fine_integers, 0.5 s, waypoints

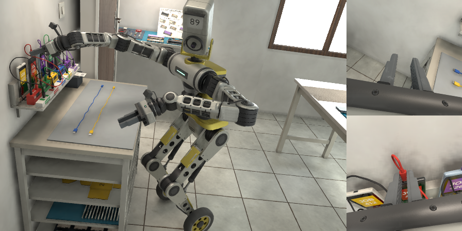R 757 -260 340, 78 -47 -42, -52 -85 0, 11. L 535 264 216, 89 -19 -42, -21 -98 0, 26. Base. Camera 961 1220 792, -51 -74 -45, -85 51 13
75655,-26038,33952,23355,-6546,14976,1114,53532,26422,21553,25420,-2718,16251,2572,0,0,0

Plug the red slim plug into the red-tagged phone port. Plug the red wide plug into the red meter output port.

75546,-26023,31643,23556,-6575,14734,0,53534,26447,21542,25422,-2716,16250,2571,0,-4,0
